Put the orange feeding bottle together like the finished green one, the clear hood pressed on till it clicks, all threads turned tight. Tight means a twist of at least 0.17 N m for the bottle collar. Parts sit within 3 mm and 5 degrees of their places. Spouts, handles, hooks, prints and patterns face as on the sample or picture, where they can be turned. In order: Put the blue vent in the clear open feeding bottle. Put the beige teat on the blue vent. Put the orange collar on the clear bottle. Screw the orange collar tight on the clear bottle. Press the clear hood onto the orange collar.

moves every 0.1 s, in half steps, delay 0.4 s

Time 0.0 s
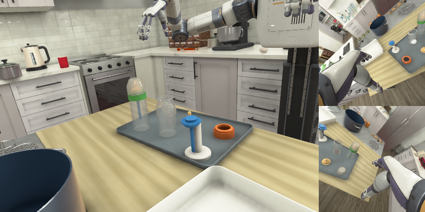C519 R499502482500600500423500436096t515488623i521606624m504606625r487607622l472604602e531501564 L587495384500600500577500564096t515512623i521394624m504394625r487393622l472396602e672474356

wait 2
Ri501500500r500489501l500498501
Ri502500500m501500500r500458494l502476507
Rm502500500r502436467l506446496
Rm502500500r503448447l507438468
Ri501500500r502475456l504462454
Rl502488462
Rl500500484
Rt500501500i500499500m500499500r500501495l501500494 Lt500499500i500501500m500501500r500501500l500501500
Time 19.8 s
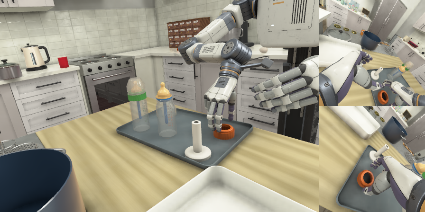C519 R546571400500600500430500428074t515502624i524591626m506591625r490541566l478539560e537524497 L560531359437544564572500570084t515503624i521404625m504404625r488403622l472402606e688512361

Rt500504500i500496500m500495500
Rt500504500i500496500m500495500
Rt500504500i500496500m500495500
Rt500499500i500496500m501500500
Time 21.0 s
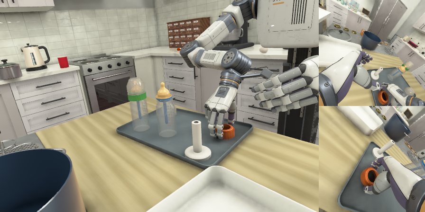C519 R546577400500600500430500428059t515509625i524583625m507583625r490541565l479539559e538527498 L560531359437544564572500570084t515503624i521404625m504404625r488403622l472402606e688512361

R481424505500494498500t501521497r500500497l500500498 L486500518500494500500
R473414507500492500500t501522497r500501497l500500498 L476502529500488500500
R475426506500492500500 L471502538500486500500
R478440503500492500500e485474508 L470502543500484500500
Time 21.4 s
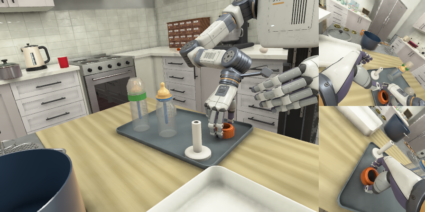C519 R546574400500600500430500428057t515510625i524582625m506582625r490541561l479540555e537525498 L559531359437544564572500570084t515503624i521404625m504404625r488403622l472402606e688512361

R478444503500492500500r500501498l500501498 L468502543500484500500
R476438504500492500500 L462508547500480500500
R470426505500490500500 L453518557500474500500
R465416507500490500500r499501499l500501499 L445528568500466500500
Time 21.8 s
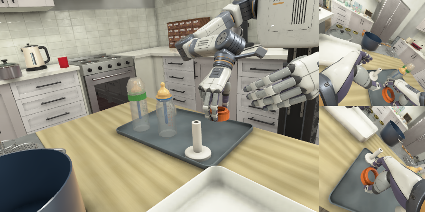C519 R542559401500600500434499425057t515510625i524582625m506582625r490541558l479540553e532517500 L555532365433544559566500575084t515503624i521404625m504404625r488403622l472402606e685511360

R455408509500488500500 L439538575499462502500
R443404510500486500500 L434546583499460502500e408616602
R423418513500484500500 L432552583500460500500e402598611
R407438517500484498500 L433556585500460500500e401582622
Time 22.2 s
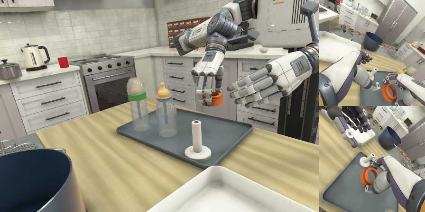C519 R536545402500600500439499421057t515510625i524582625m506582625r490542557l478541551e528510502 L546534376425544549554500584084t515503624i521404625m504404625r488403622l472402606e676528368

R394466521500484498500 L431560586500458500500e403566630
R391490519500486500500 L434556583498460500500e408544626
R411514516500488500500 L444546572498468500500
R437526512500490502500 L457536556500476500500
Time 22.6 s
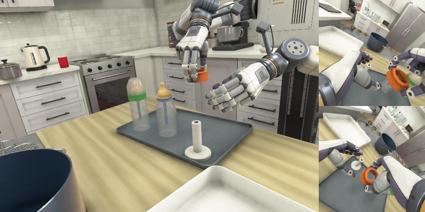C519 R524528404500600500447499415057t515510625i524582625m506582625r489543556l478541551e525500506 L533543391414544527530500595084t515503624i521404625m504404625r488403622l472402606e657549390

R468524506 L475522533500486500500
R490514501 L489510515500492498500
hold
L500502500500500500500
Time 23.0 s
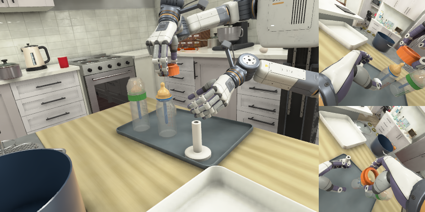C519 R504527408501600500456500410057t515510625i524582625m506582625r489543556l478541551e523499510 L521553405410543505505500600084t515503624i521404625m504404625r488403622l472402606e642555412

hold
hold
hold
R502516500 L492504500
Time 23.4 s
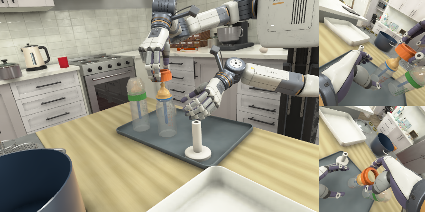C519 R502529408500600500457500410057t515510625i524582625m506582625r489543556l478541551e523500510 L519555408410544500500500600084t515503624i521404625m504404625r488403622l472402606e640555415

R502532500 L482508501
R500552500 L467514500e473482490
R500562500 L457518501e462472481
R500556500 L452522500e456466480
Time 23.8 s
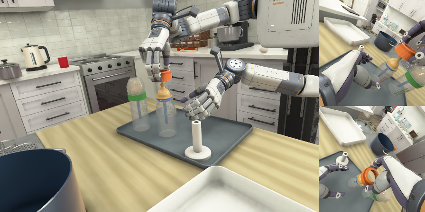C519 R502530408500600500457500410057t515510625i524582625m506582625r489543556l478541551e524500510 L518556408410543500500500600084t515503624i521404625m504404625r488403622l472402606e640555415

R500538500 L455524501e456464488
R500526500 L457522501e458464490
R500524500 L461518500t500494500i500506500m500505500r500505500l500502501e461466491
R500518500 L473512499e471474493
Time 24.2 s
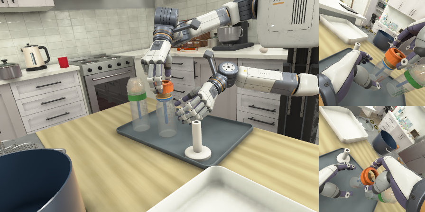C519 R502541408500600500457500410057t515510625i524582625m506582625r489543556l478541551e525505511 L510559408410543500500500600084t515503624i521404625m504404625r488403622l472402606e633550413

L487506499t500494500i500506500m500505500r500505500e485482491
Lt500494500i500506500m500505500r500505500l501503501
Lt500494500i500506500m500505500r500505500l501504501
Lt500495500i500506500m500505500r500505500
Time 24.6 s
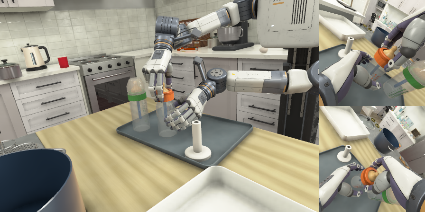C519 R502545408500600500457500410057t515510625i524582625m506582625r489543556l478541551e525507511 L503563408410543500500500600075t515498624i521409625m504407625r488407622l472404606e625544411

R498504500 Lt500495500i500505500m500505500r500505500l500508502
Lt500495500i500505500m500505500r500505500l500509501
Lt500495500i500501500m500505500r500505500l500508501
Lt500497500i500502500m500501500r500506500l500506500
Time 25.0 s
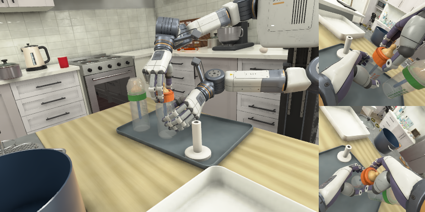C519 R502545408500600500457500410057t515510625i524582625m506582625r489543556l478541551e525507511 L502563409410543500500500600063t515492624i521415625m504413625r488413622l473408608e624543411

Lt500489500i500506500m500502500r500504500
Lt501481498i500510499m500504499r500502500
Lt501479497i500511499m500505499r500502500
Rt500521497 Lt501479497i500512499m500507499r500503500l500501500
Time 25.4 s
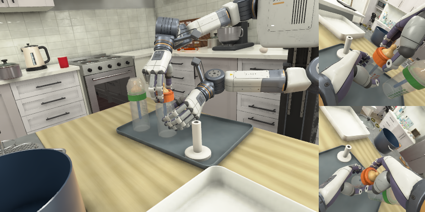C519 R502546408500600500457500410057t515510624i524582625m506582625r489543556l478541551e525507511 L502563408410543500500500600058t515490624i521417625m504416625r488419622l473418609e624543411

R500504500500510500500
R500504500500530500500e505510495 Ll500501500
R500504500500554498500
R500504500500574498500
R500504500500584500500
R500504500500588500500
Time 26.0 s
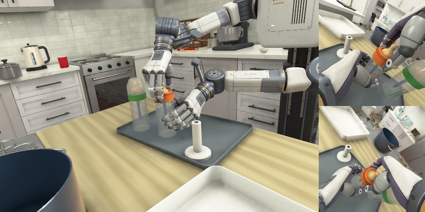C519 R502546408500600500453500412057t514510624i524582625m506582625r489543556l478541551e525508511 L502563409410543500500500600056t516488624i521418625m504416625r488419622l473420609e624543411

R500504500502590500500
R502504500502592500500e519474427
R502504500502590500500e515448428
R502504500502590500500e519434421
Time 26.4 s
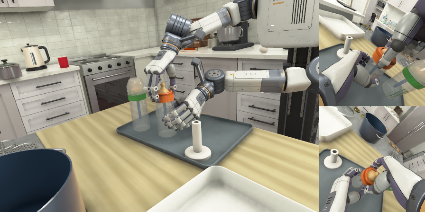C519 R502546408500600499417500445057t514510624i524582625m506582625r489543556l478541551e527509504 L502563409410543500500500600056t515488624i521418625m504416625r488419622l473421609e624543411

R500504500502590500500e529434418
R500502500502590500500e541446417
R502502500502582500500t502521498
R502502500502568500500
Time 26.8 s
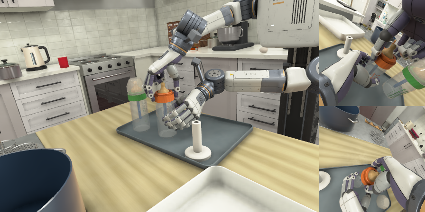C519 R502546408500600499400500503057t514510624i524582625m506582625r489543556l478541551e531501489 L503563409410543500500500600056t515488624i521418625m504416625r488419622l473421609e624543411

R502502500500548500500t501511500i500495500m500494499 L498500499
R502502500500522500500t499500500i500499500m500499500
Rt499498500i500502500m500502500
Rt499496500i500504500m500504500
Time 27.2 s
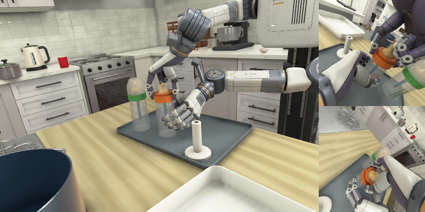C519 R502546408500600500418500558057t514510624i524582625m506582625r489543556l478541551e539494474 L503563409410543500500500600056t515488624i521418625m504416625r487419622l473421609e625543411

R500502500500488500500t500494500i500507500m500507500r500499502l500499501
R500500500500470500500t501496500i499507500m500506500r501497503l501498505
R499500502500446500500i500504500m500503500r500498506l500499504 L500500500500502500500
R498500500500428500500t501500500i500501500l501498504 L500500500500504500500e503494487
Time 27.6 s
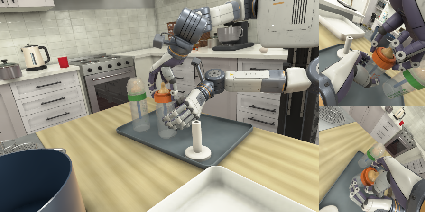C519 R502546408500600500428500569061t514508624i524584626m506584626r489543556l478541551e542493471 L503563408410544500500500600056t515488624i521418625m504416625r487419622l473421609e624543411

R498500500500416500500i500499500r500500503l501499504 L500502500500508500500e505492478
R500500500500412500500t500501500r500500502l501499504 L500502498500512500500
R500500500500412500500r500500502l500501503 L500500498500516500500
R500498500500414498500r500500502l500500501 L499500496500516500500
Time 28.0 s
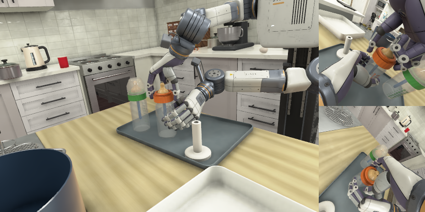C519 R502546408500600500413500549071t515504624i524590626m506590626r490540561l478540555e534493480 L502563408410544501501500600056t516488624i521418625m504416625r487419622l473421609e625542410

R500498500500414498500r500500502l500500501 L500500498500516500500
R500500500498414500500r500500502 L500500498500516500500
R500500500498414500500 L500500498500516500500
R498500500500412500500 L499500496500516500500
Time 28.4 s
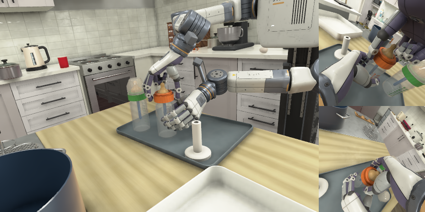C519 R502546408499600500401500490070t515504624i524590626m506590626r490540564l478539559e526492496 L502563408410544509510500600056t516488624i521418625m504416625r487419622l473421609e627542405

R498498500500418498500t500505500i500496500m500495500 L500500498500516500500
R498500500500432498500 L500500498500512500500
R498500499498454500500i500496500m500495500 L500500498500508500500
R498502499498478500500t500504500i500496500m500499500
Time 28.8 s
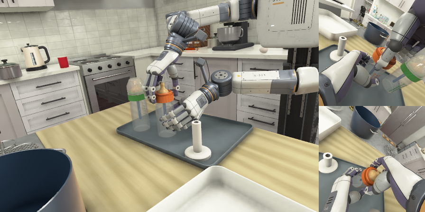C519 R502546408500600500424500435070t515504624i524590626m506590626r490540566l478539560e522491509 L502563408412544518521501598056t516488624i521418625m504416625r487419622l473421609e629541401

R500502500500504500500t500504500i500496500
R500502500500530498500t500499500i500496500m500501500
R500502500500554500500t500502500i500499500m500498500
R500502500500574500500t501510500i499496500m500494499r500500498l501501498 Lt499479497i499512499r501503499
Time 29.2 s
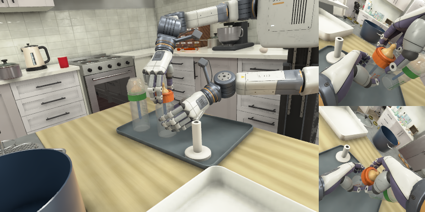C519 R502546408499600500457499410061t515509624i524585626m506585626r490540566l478539560e522492513 L502563408414544525528501596056t516488624i521418625m504416625r487419622l473421609e630540399

R500500500500586500500t501519498i499492499m500490498r500500497
R500500500500588500500t501521497i499490499m500490498l501501497
R500500498500588500500i499488499m500488498r500500497
R500500498500590500500t501520497r500500497l501500498
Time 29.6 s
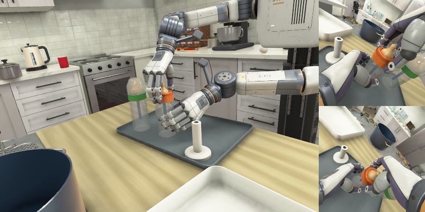C519 R502546408500600500436500423060t515509624i524584626m506585626r490540566l478539560e522491510 L502563408414544525528501596056t516488624i521418625m504416625r488419622l473421609e630540399

R500500500502590500500l500500498e533510419
R500500500502588500500r500500497l500500498
R500500500502588500500
R502500500500588500500r500501497l500501498
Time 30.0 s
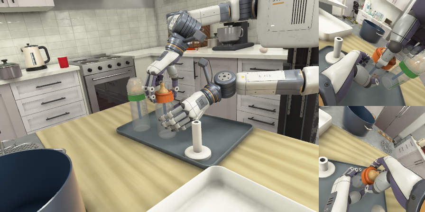C519 R502546408500600499404500473057t515512624i524583625m506584625r490540562l479540556e526491497 L502563408414544525528501596056t515488624i521418625m504416625r488419621l473421609e630540399

R502500500500582500500
R502500500500568500500
R502500501502544500500t500520497r500501498l500501498 L500502500
R500498502502522500500
